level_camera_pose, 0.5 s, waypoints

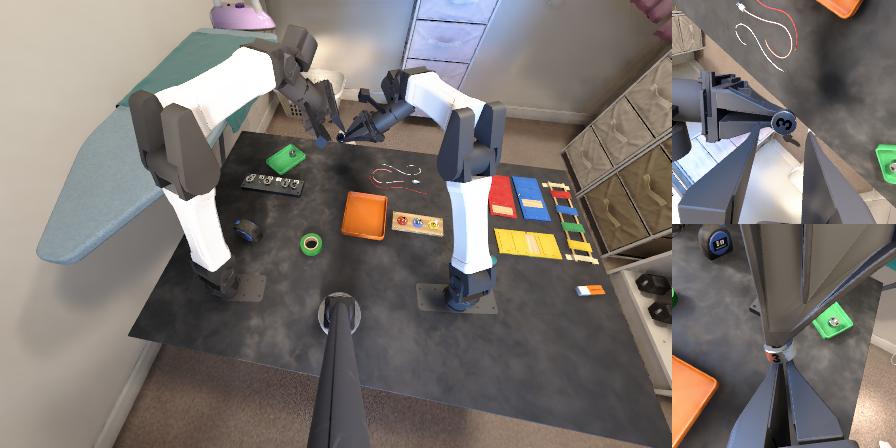R 23 465 548, -79 60 -11, -38 -34 86, 5. L -1 434 532, 53 78 33, -82 57 -1, 44. Camera 1368, 0 87 50, 100 0 0
R506616387421560489462466586005 L500609383553578533418557499044

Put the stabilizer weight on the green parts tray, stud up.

R503616387416553489446417511000 L496606382562574527425546546044
